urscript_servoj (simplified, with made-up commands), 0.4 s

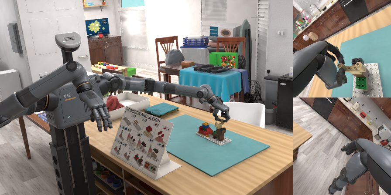R joints 75 67 -39 115 -108 97 -121, 495 -102 409, 0 0 -100, 100 0 0, 96, tips 17 -13 122, 29 106 123, 6 107 125, -18 107 121. L joints -12 72 12 71 77 -44 -3, 445 755 127, 7 2 -100, -92 -39 -7, 3, tips 16 -32 107, 25 -57 109, 6 -45 63, -14 -43 56. Torso joints 756. Base. Camera 1529 -655 862, -75 58 -30, 63 77 -8
right: servoj([1.3137, 1.1668, -0.6825, 1.9997, -1.8775, 1.6909, -2.1206])
right: rq_move(0)
right: set_thumb([0.017, -0.013, 0.122])
right: set_index([0.029, 0.106, 0.123])
right: set_middle([0.006, 0.107, 0.125])
right: set_ring([-0.018, 0.107, 0.121])
left: servoj([-0.2033, 1.2651, 0.2078, 1.2389, 1.3409, -0.7685, -0.0586])
left: rq_move(247)
left: set_thumb([0.016, -0.032, 0.107])
left: set_index([0.025, -0.057, 0.109])
left: set_middle([0.006, -0.045, 0.063])
left: set_ring([-0.014, -0.043, 0.056])
set_torso([0.756])
set_base([0.000, 0.000, 0.0000])

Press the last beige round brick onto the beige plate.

right: servoj([1.3148, 1.1649, -0.6837, 1.9982, -1.8784, 1.6915, -2.1205])
left: servoj([-0.1968, 1.2579, 0.1998, 1.2325, 1.3381, -0.7633, -0.0628])
left: rq_move(254)
left: set_thumb([0.021, -0.046, 0.100])
left: set_index([0.024, -0.041, 0.099])
left: set_ring([-0.013, -0.043, 0.056])
set_base([0.000, 0.000, 0.0001])
